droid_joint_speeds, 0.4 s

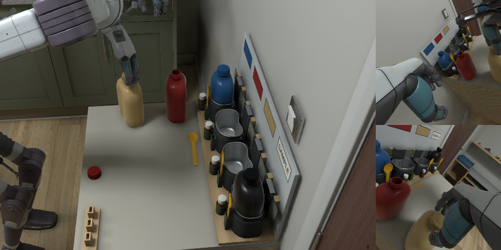R joints 144 6 -111 111 -83 100 -18, 575 81 209, 0 0 -100, 43 -90 0, 57, tips 21 19 153, 34 96 154, 9 97 155. L joints 121 88 -83 119 97 -52 -4, 630 385 283, 13 -9 -99, -81 57 -15, 52, tips 21 -22 153, 34 -94 155, 9 -95 154. Torso joints 415. Base. Camera 817 -1060 1102, -2 71 -70, 100 4 1

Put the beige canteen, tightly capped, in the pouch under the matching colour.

[0.00, 0.38, 0.01, 0.50, -0.93, -0.55, -1.35, 0.52, 0.000, 0.000, 0.000, 0.000, 0.000, 0.000, 0.000, 0.000, 0.000, 0.00, 0.00, 0.00, 0.00, 0.00, 0.00, 0.00, 0.56, 0.000, 0.000, 0.000, 0.000, 0.000, 0.000, 0.000, 0.000, 0.000, 0.001, 0.000, 0.000, 0.000]
